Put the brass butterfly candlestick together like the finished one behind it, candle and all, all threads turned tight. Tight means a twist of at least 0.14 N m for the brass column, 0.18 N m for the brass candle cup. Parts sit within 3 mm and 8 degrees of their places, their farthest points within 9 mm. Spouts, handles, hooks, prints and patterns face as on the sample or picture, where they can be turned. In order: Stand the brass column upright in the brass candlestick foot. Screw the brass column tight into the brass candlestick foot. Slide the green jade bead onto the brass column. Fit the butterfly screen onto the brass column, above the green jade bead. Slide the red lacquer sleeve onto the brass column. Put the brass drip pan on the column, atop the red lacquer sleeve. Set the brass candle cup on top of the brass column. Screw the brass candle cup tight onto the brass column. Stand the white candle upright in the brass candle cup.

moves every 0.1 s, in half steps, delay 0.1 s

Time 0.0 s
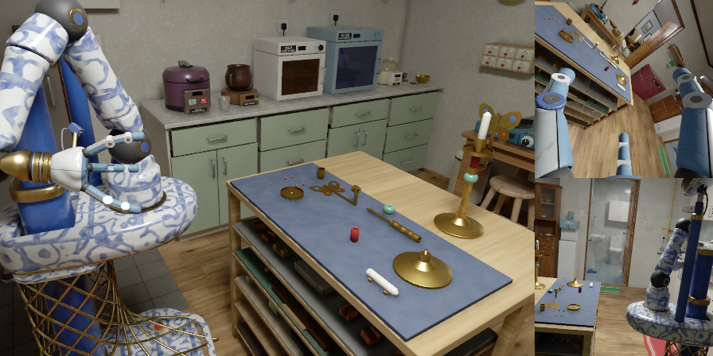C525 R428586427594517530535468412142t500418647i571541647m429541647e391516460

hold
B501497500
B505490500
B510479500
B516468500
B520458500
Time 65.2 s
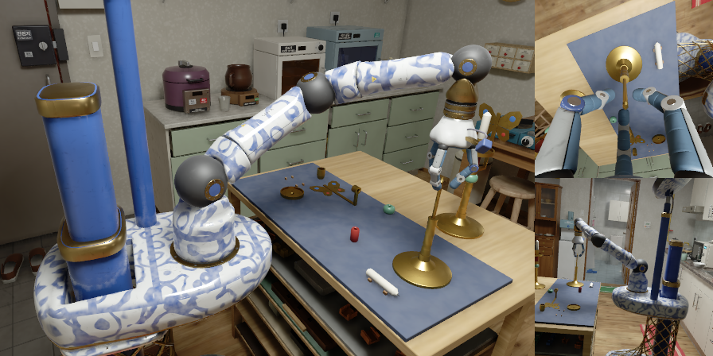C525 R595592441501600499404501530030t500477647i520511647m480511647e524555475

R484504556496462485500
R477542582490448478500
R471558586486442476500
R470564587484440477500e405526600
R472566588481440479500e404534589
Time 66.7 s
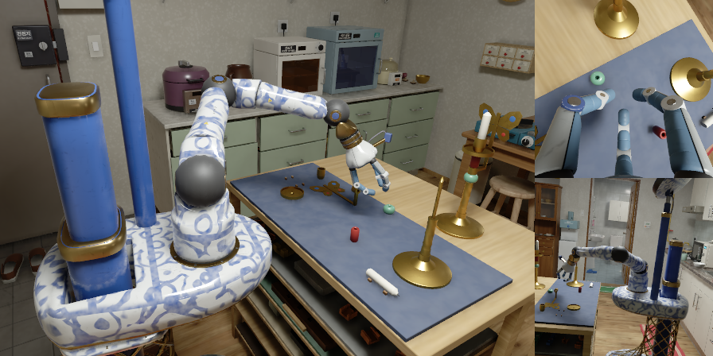C525 R578628501557581487461513409030t500477647i520511647m480511647e462566514

R508546526485482494500e503510503
R515530506e514506502
R512514499e515502500
Re507498499
hold
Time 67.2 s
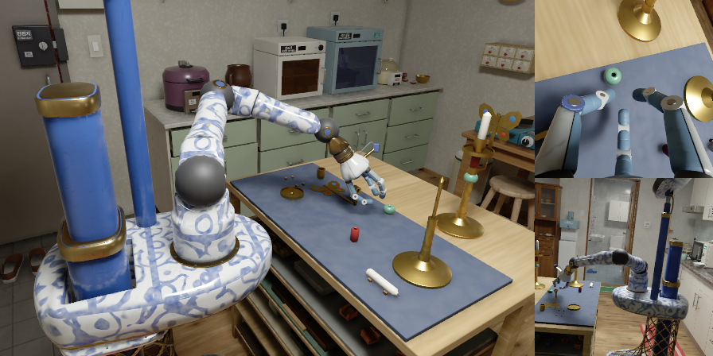C525 R580638508563576487476503403030t500477647i520511647m480511647e462569515

hold
R500500500t500496499i497498500m503499500
Rt500494500
Rt500493501
Rt500491502i497499501m502498501
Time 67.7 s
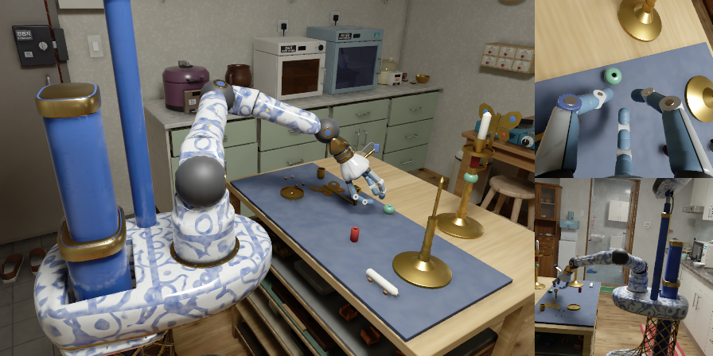C525 R580639508563577487476504403029t500473647i518510647m482510647e462568515

Rt500491501i497499500m502498500
Ri497499500m502498500
Rt500493500i497498500m503499500
Rt500493500i497498500m503499500
Rt500493500i497498500m503499500
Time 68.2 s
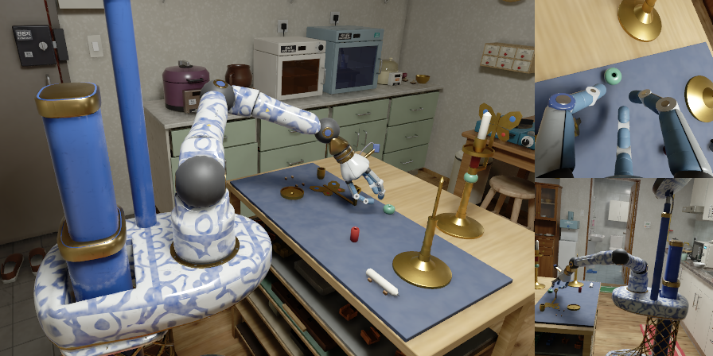C525 R580639508563577487476504403032t500461648i514508647m485509647e462568515

Rt500493500i496498499m503498500
Rt500493500i496497499m504498500
Rt500493500i496497499m504498499
R503502499t500490498i493496497m507496497
R512512497t500492499m507496497
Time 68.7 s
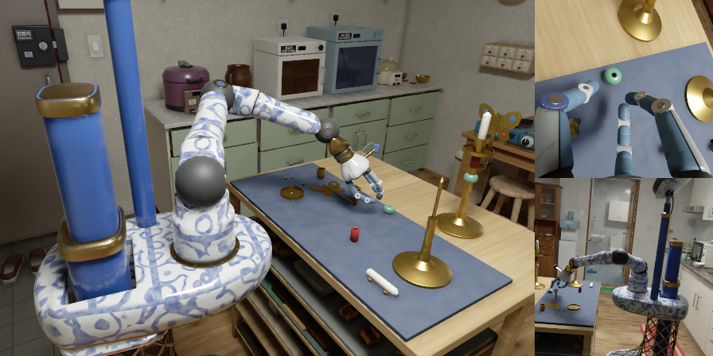C525 R580639508563577487476504403031t500450648i509505646m490506647e462568515

R527524494t500495499
R543540493499502497500e553508499
R550548491
R538540493
R522528494
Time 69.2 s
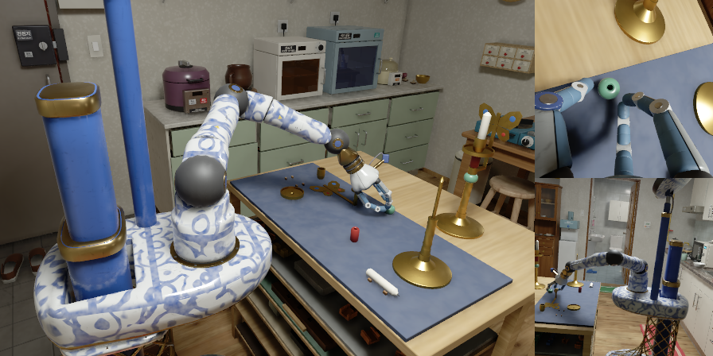C525 R589647507564576486474503403031t500444647i506503645m493503645e471571516

R508514497
hold
hold
hold
R502502501
R502506501
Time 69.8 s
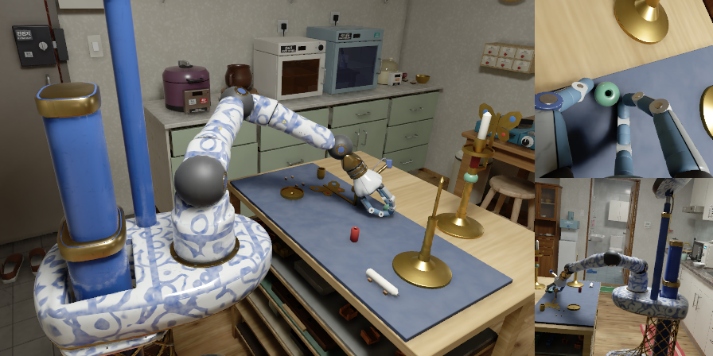C525 R591650506564576486475503403031t500444647i507503645m493503645e475573516

R500508500
R498508499
R500508500
R500510500
R500500500m503498498
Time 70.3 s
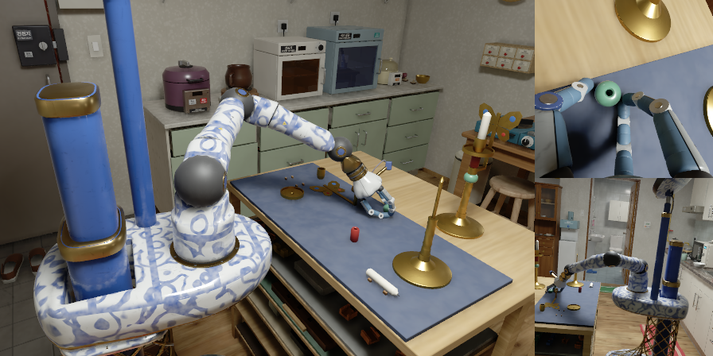C525 R591652506564576486475504403030t500444647i507502645m495503645e475574516

Rm501499499
hold
hold
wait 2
R503496503
R503494508
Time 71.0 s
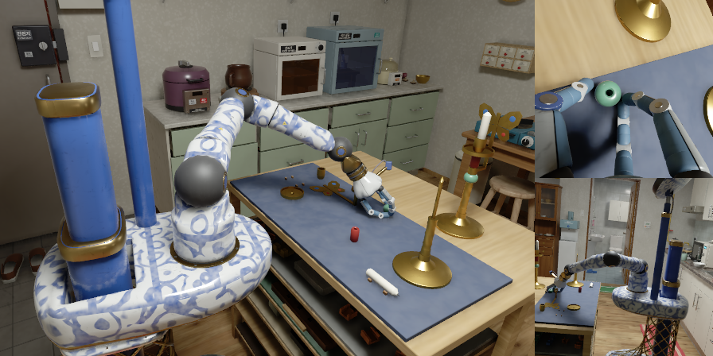C525 R591651506564576486475504403031t500444647i507502645m494503645e475574516

hold
hold
hold
Rt500514500
Rt500505503
Rt500511501
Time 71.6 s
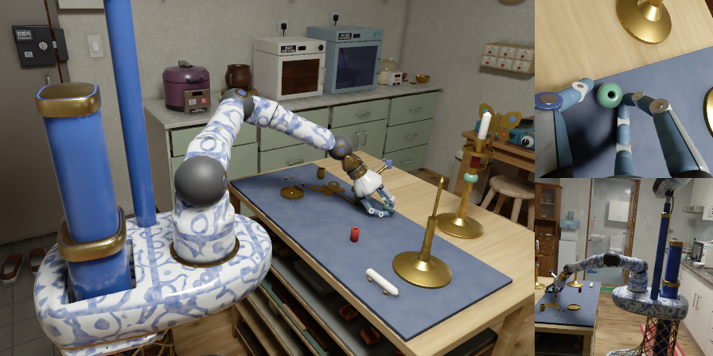C525 R591651507564576486475503403029t500446647i507502645m494503645e475574516

Rt500511500
Rt500514499
Rt500513499
hold
Rt500510499
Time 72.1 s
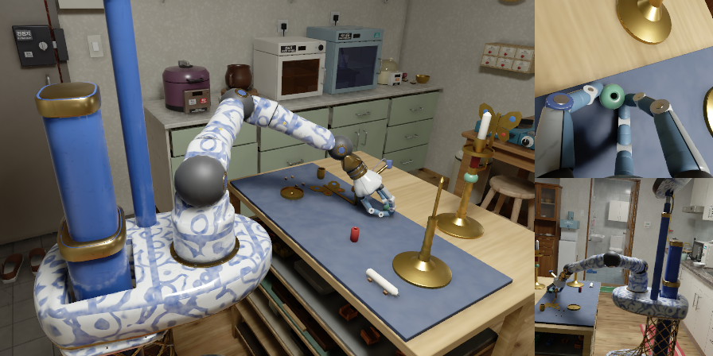C525 R591651507564576486475504403022t500459649i507505646m494505645e475574516

Ri496496498
Ri494493497
Ri494492496m502497499
Ri494490495
R500498500i495489495m502498499
R501484498
R500466496
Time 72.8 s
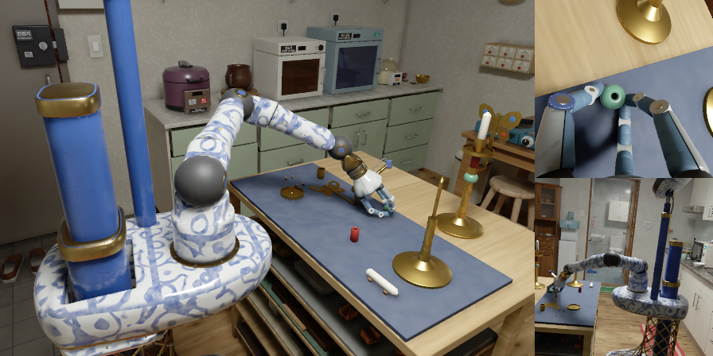C525 R591651507564576486475504403022t500459649i506505646m493505646e475574516

R495442476501494503500
R491424452501490503500
R488418429501486503500
R485424419499484502500
R484426412499484502500
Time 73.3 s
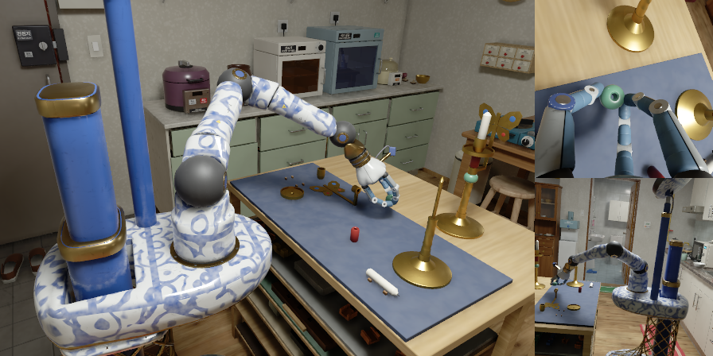C525 R590636499564577491481504402022t500459649i506504646m493505646e475556509

R484426412499484502500
R484426412499484502500
R485426415500484500500e497406389
R486424413500484500500e491418387
R486424413500482500500
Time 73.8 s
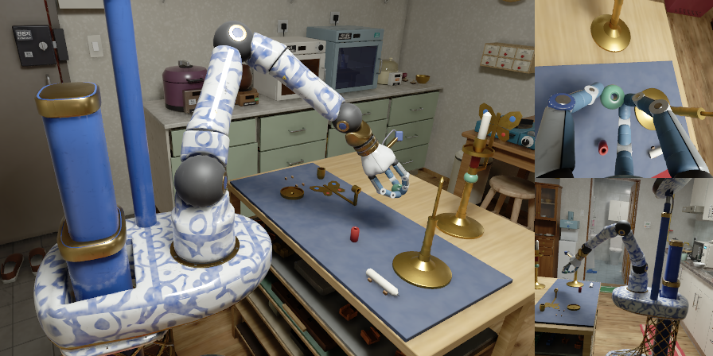C525 R586616476564577500496504400022t500459649i506504646m493505646e476526483

R487426416499482502500
R485424415500484500500
R485422415500484500500
R485424415500484500500
R488424414498484499500e473488457
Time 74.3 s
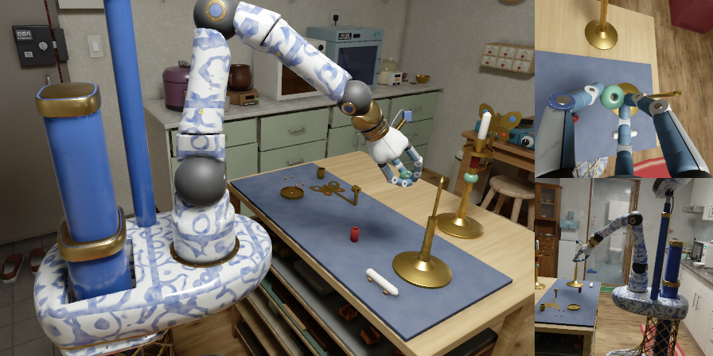C525 R582597453563577510511504401022t500459649i506504646m493505646e470513456

R491426417499484497500e482494477
R508442433501486498500
R526464452501490498500
R533488475
R526500496498498499500
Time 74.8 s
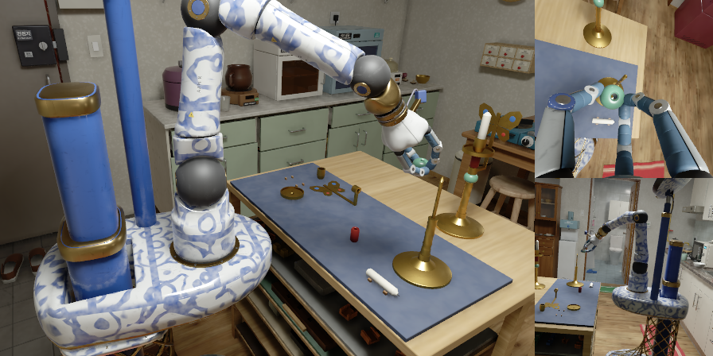C525 R582583434562576519524504403022t500459649i506504646m493505646e468510444

R515502505
hold
hold
hold
hold
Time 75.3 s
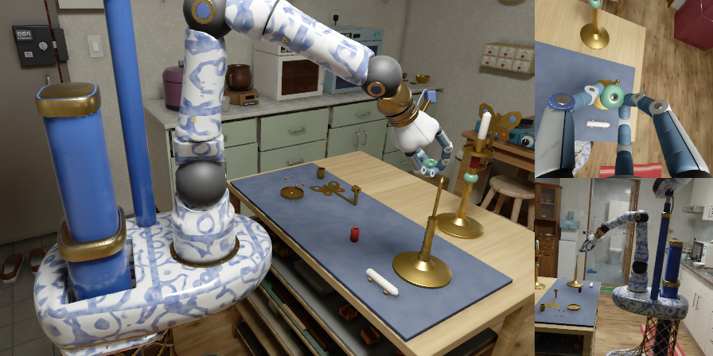C525 R586583434562576519525503403022t500459649i506504646m493505646e470510436

hold
hold
R512502503
R524504504498500499500
R539504506497500497500
R544508509497500497500
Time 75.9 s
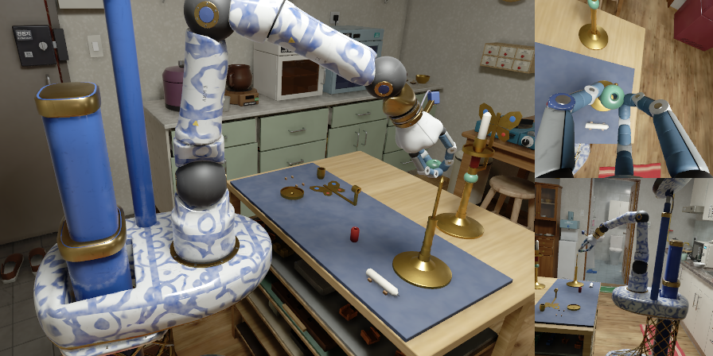C525 R589584434562576518525502403022t500459649i506504646m493505646e472510429

R534516508
R516522503498500499500
R504520502
R499520502
R500518500
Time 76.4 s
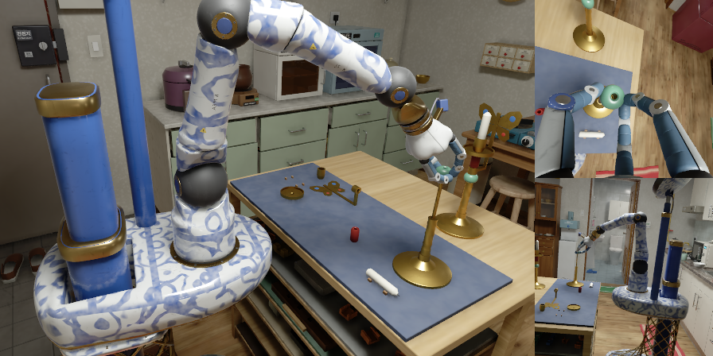C525 R595589436563576517525500403022t500459649i506504646m493505646e479512420

R498514499
R498508499
hold
R500500500
hold
R500500500
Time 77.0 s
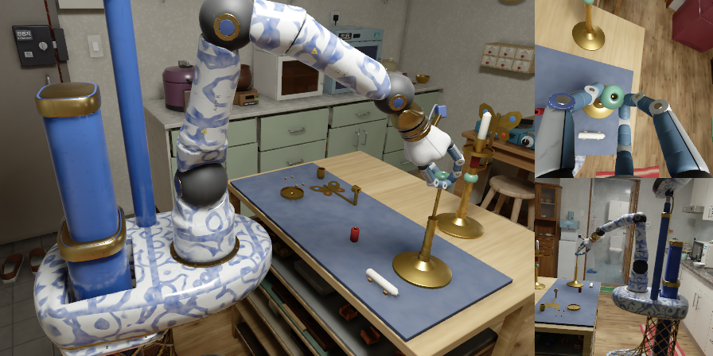C525 R595592436563576517525500403022t500459649i506504646m493505646e480513420

R500512500
R500528500
R501544498
R501554498
R500560500
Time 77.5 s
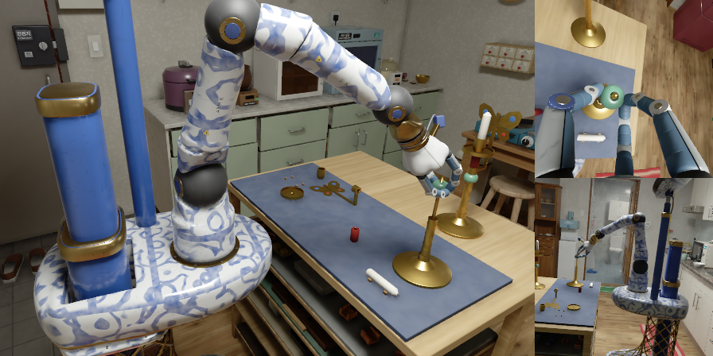C525 R595600436563576517525500403022t500459649i506503646m493505646e483514417

R500560500
R500554500
R501546498
R501532498
R501518498
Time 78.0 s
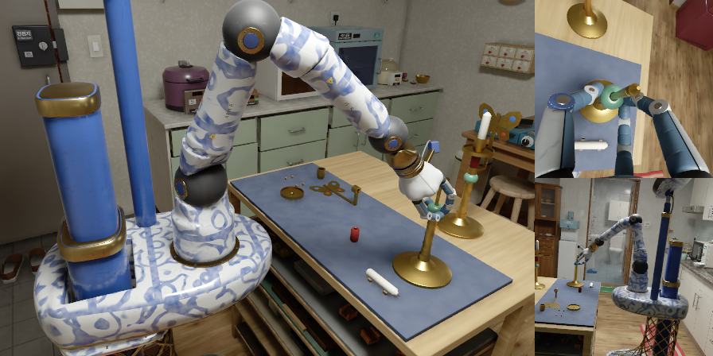C525 R595613436563576517526500403022t500459649i506503646m493505646e490516415

R500508500
R500502500
hold
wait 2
Rt500489499i504502500m496502500
Rt500485500
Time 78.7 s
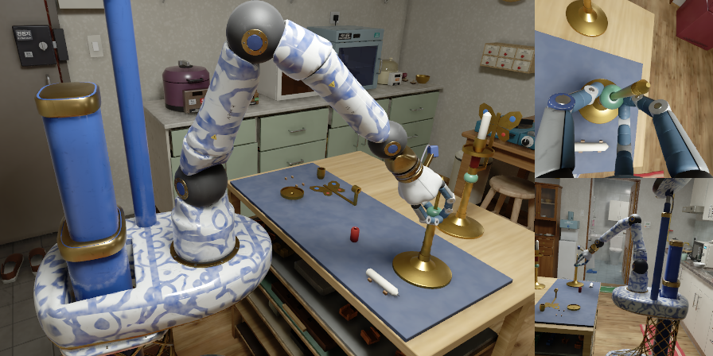C525 R595614436563576517525500403022t500459649i506503646m493505646e491517415

Rt500483500m496502500
Rt500487499i504503500m496502500
Rt500498498i504503500m496502500
Rt500503498m496502499
Rt500506499i504503500m495502500
